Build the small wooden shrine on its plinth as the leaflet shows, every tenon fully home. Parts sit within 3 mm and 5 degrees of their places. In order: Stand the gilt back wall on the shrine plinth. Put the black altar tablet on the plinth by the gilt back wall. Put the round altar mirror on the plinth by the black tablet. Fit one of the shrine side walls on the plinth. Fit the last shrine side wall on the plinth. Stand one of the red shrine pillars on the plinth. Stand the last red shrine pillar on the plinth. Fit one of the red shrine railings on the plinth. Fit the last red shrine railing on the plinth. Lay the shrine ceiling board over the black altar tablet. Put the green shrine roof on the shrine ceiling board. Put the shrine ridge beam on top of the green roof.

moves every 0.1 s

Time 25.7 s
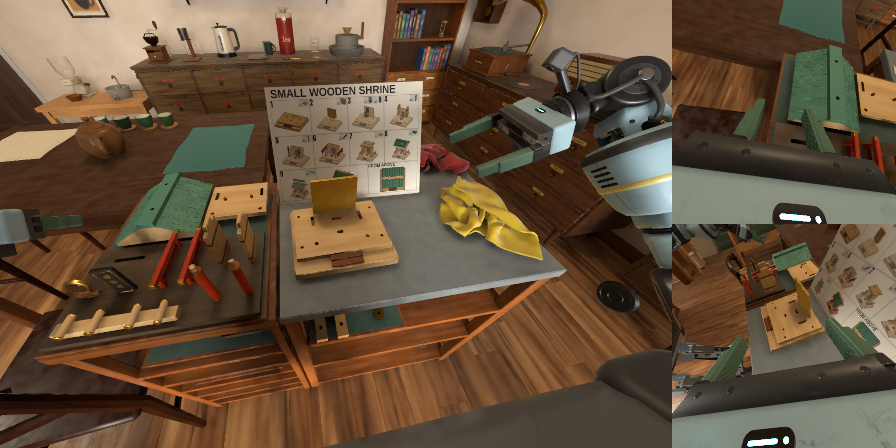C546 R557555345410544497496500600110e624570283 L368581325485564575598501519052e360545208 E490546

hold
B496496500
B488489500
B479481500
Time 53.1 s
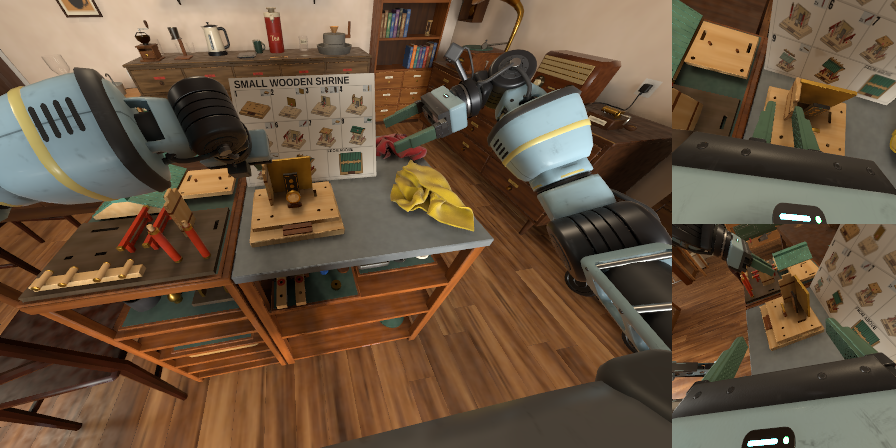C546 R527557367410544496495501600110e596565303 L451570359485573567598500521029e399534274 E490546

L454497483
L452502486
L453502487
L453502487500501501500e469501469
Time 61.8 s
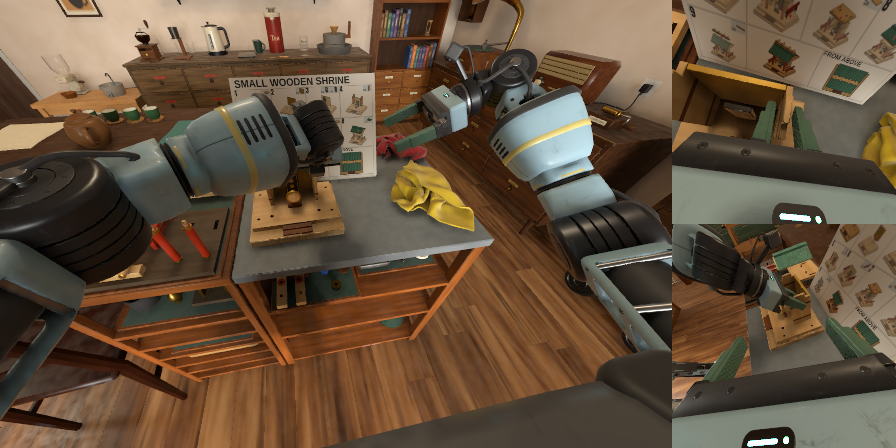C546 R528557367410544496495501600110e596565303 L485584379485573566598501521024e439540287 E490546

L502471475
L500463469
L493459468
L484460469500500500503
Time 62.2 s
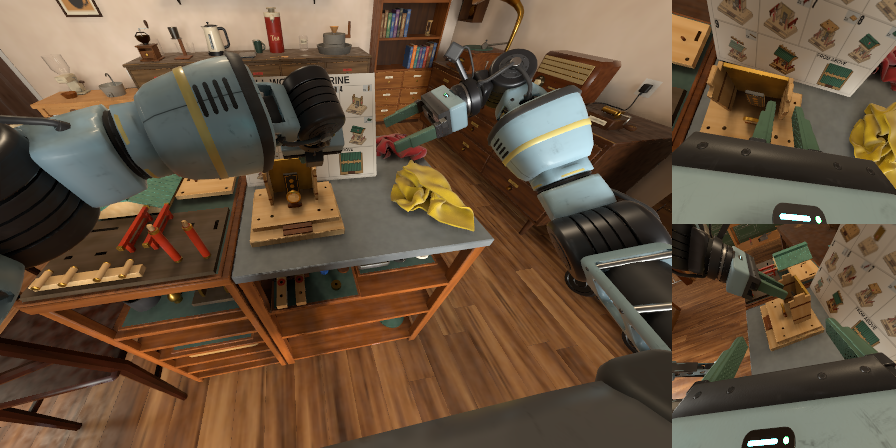C546 R528557367410544496495501600110e596565303 L484568367485573567598500521024e430531285 E490546

L472470469
L463481468500500501503
L457492467e450491480
L456499466500500500500
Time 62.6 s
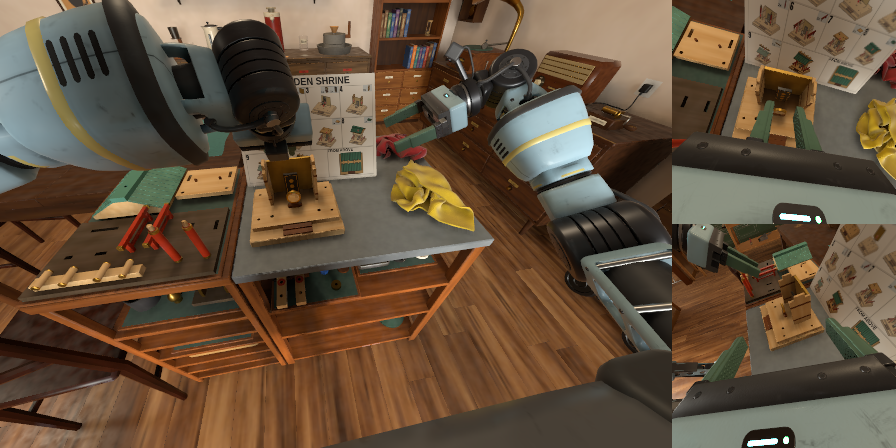C546 R528557367410544496495501600110e596565303 L473559355485573567598501521028e411525278 E490546

L455504466500500500500
L455507466500500500505
L456508466500500500500
L456509466500500501500e456505465
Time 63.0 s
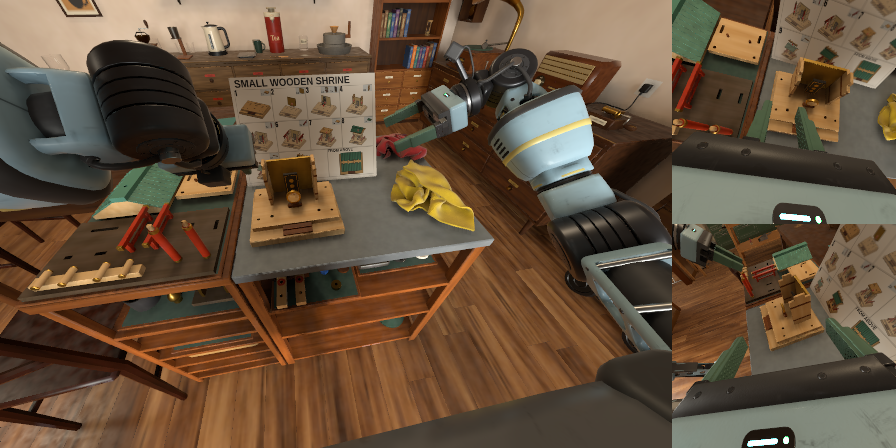C546 R528557367410544496495501600110e597565303 L452561338486572568598500520033e391527266 E490546

L457512467500500501500e459508463
L459518468500501500503e462514461
L465529472500501500500e466519463
L471538477e474522469
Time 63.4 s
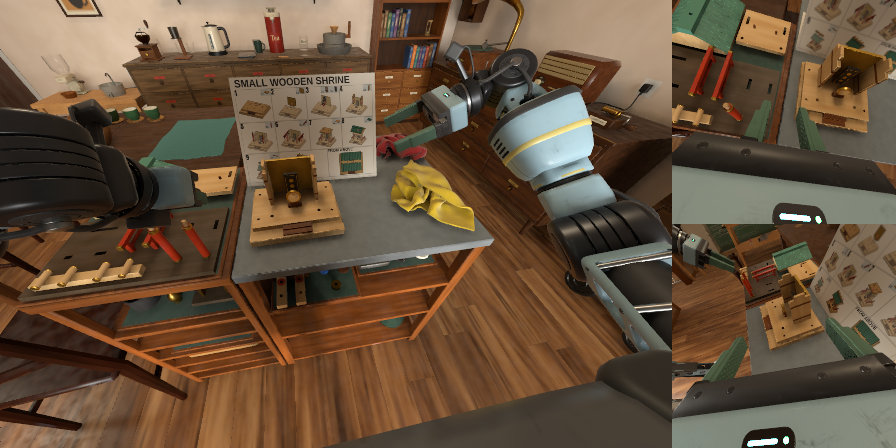C546 R528557367410544496495501600110e596565303 L437566326486571569598500519036e375532250 E490546

Re500500500 L481545485e484523480
L489547492e491522489
L496539497
L498528499500500500505
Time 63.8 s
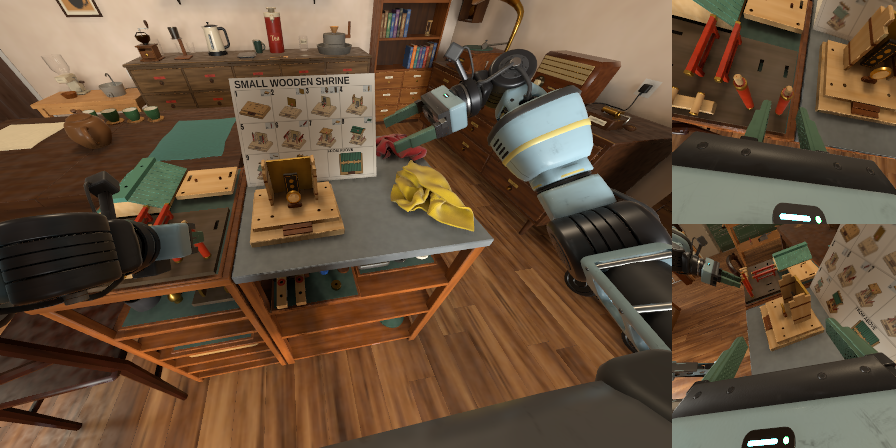C546 R528557367410544496495500600110e597565303 L429587320486571569598501519036e370542244 E490546

L500515499
hold
L500500500500500500497
hold
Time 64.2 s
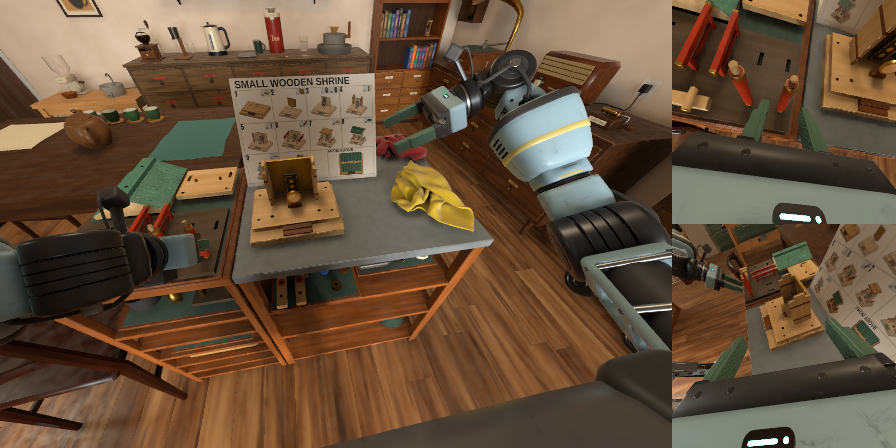C546 R528557367410544496495501600110e596565303 L429591320486571569598501519041e370544244 E490546

hold
hold
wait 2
L499504508500499500500
L497509516
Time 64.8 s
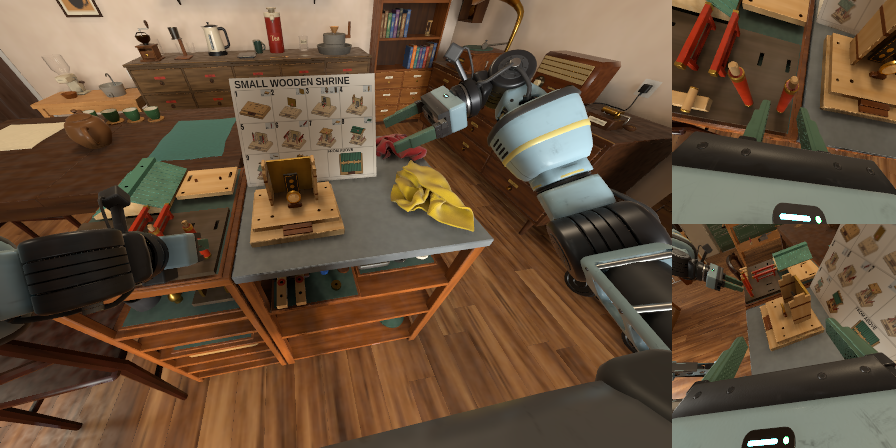C546 R527557367410544496495500600110e596565303 L429591321485571569598501520038e370544245 E490546

L497512519
L497510516501500500500
L498506509
hold
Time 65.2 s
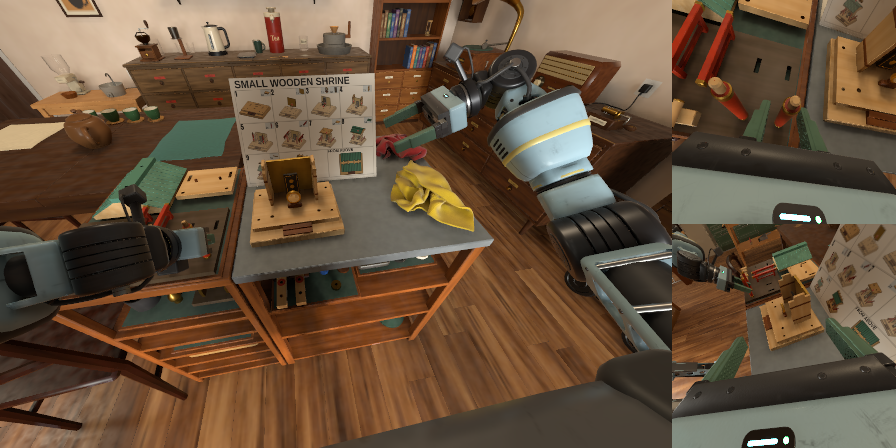C546 R527557367410544496495501600110e596565303 L428596327485571569598501520038e372546247 E490546

hold
L500499500500500500462
hold
hold
hold
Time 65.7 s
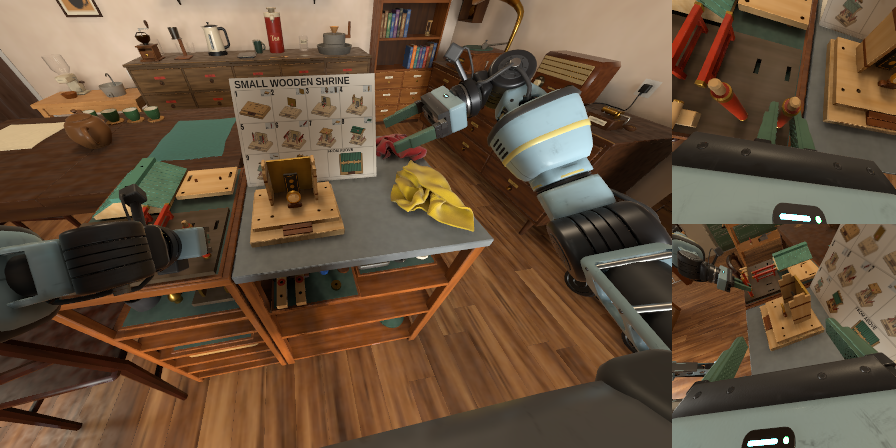C546 R528557367410544496495501600110e596565303 L428596327485571569598501520015e372546247 E490546

hold
hold
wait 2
L500490500e500492500
L502478501e502486502
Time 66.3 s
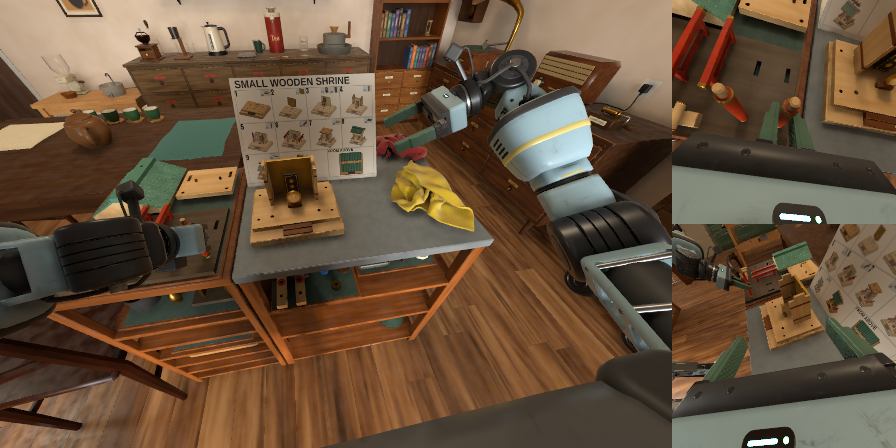C546 R528557367410544496495501600110e597565303 L428594327485570569598501520015e372545247 E490546

L510470508e508484511
L519469517e515485521
L529481527e526489533
L537494534500499500500e534496540
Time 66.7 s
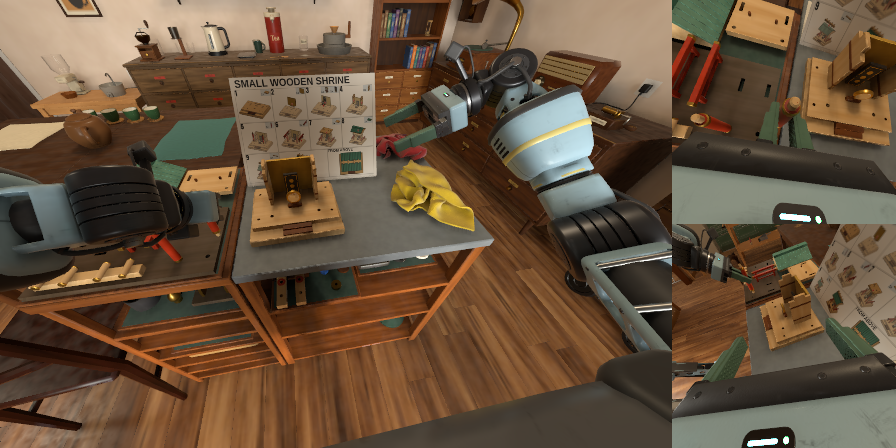C546 R528557367410544496495500600110e597565303 L435582334485571569598501520015e378539256 E490546

L540503537e541500542
L541504537501499500500e541502537
L539504534e541503532
L535505531e536503525
